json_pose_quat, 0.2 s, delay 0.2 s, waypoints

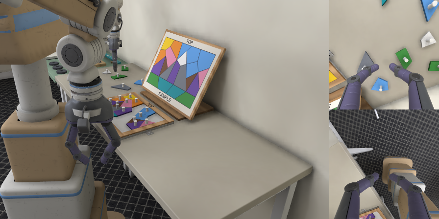R 237 -341 156, 0 0 -100, -100 0 0, 23, tips 0 -20 146, 0 20 146. L 208 496 79, 0 0 -100, -5 100 0, 23, tips 0 20 147, 0 -20 147. Base. Camera 343 -848 528, 7 89 -45, 100 -7 2
{"right": {"position": [0.237, -0.341, 0.156], "rotation": [0.003, -0.709, 0.705, 0.000], "gripper": 0.023, "thumb": [0.000, -0.020, 0.146], "index": [0.000, 0.020, 0.146]}, "left": {"position": [0.208, 0.496, 0.079], "rotation": [0.000, -0.024, 1.000, -0.001], "gripper": 0.023, "thumb": [0.000, 0.020, 0.147], "index": [0.000, -0.020, 0.147]}, "base": [0.000, 0.000, 0.000]}

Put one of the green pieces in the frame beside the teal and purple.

{"right": {"position": [0.236, -0.341, 0.156], "rotation": [0.002, -0.714, 0.700, -0.001]}, "left": {"position": [0.212, 0.567, 0.066], "rotation": [-0.003, -0.010, 1.000, 0.003]}, "base": [0.000, 0.000, -0.001]}
